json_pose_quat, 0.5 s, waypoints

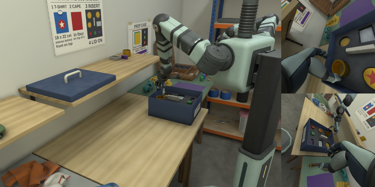R 399 -280 282, 0 0 -100, 31 95 0, 35, tips 12 15 104, 17 63 106, 3 63 105, -11 64 102. L 495 76 163, 0 -1 -100, -93 38 -1, 66, tips 13 1 105, 20 -78 105, 5 -79 105, -8 -34 55. Base. Camera -429 994 693, 72 -58 -39, -63 -78 0
{"right": {"position": [0.399, -0.280, 0.282], "rotation": [0.000, -0.155, -0.988, -0.001], "gripper": 0.035, "thumb": [0.012, 0.015, 0.104], "index": [0.017, 0.063, 0.106], "middle": [0.003, 0.063, 0.105], "ring": [-0.011, 0.064, 0.102]}, "left": {"position": [0.495, 0.076, 0.163], "rotation": [0.001, 0.558, -0.830, 0.005], "gripper": 0.066, "thumb": [0.013, 0.001, 0.105], "index": [0.020, -0.078, 0.105], "middle": [0.005, -0.079, 0.105], "ring": [-0.008, -0.034, 0.055]}, "base": [0.000, 0.000, 0.000]}

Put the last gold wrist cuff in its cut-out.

{"right": {"position": [0.407, -0.296, 0.297], "rotation": [0.000, -0.197, -0.980, -0.001], "gripper": 0.052, "thumb": [0.012, 0.006, 0.104], "index": [0.017, 0.073, 0.106], "middle": [0.003, 0.073, 0.105], "ring": [-0.011, 0.073, 0.102]}, "left": {"position": [0.486, 0.087, 0.182], "rotation": [-0.001, 0.551, -0.835, 0.001], "gripper": 0.067, "thumb": [0.013, 0.000, 0.105], "ring": [-0.008, -0.034, 0.056]}}
